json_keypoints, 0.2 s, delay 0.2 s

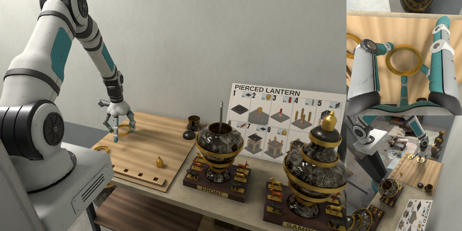R 593 186 57, 0 0 -100, 59 -81 0, 85, tips 0 -50 146, 97 -32 142, 29 40 146, -30 41 146, -100 -32 140. Base. Camera -187 -435 641, 80 36 -48, 38 -92 -5
{"arm": {"points": [592.9, 185.6, 176.9, 562.1, 228.2, 56.9, 624.3, 143.6, 56.9], "thumb": [0.0, -50.3, 146.2], "index": [97.1, -31.6, 141.8], "middle": [29.3, 40.4, 146.3], "ring": [-30.3, 41.4, 146.4], "little": [-100.2, -32.5, 139.8]}, "base": [0.0, 0.0, 0.000]}

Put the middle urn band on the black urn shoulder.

{"arm": {"points": [593.1, 182.0, 186.8, 566.7, 218.6, 66.9, 620.0, 146.0, 66.8], "thumb": [0.0, -43.9, 145.2], "index": [99.5, -32.3, 139.7], "middle": [25.7, 35.7, 145.4], "ring": [-26.5, 35.9, 145.5], "little": [-96.8, -31.3, 142.0]}, "base": [-0.1, 0.2, 0.000]}
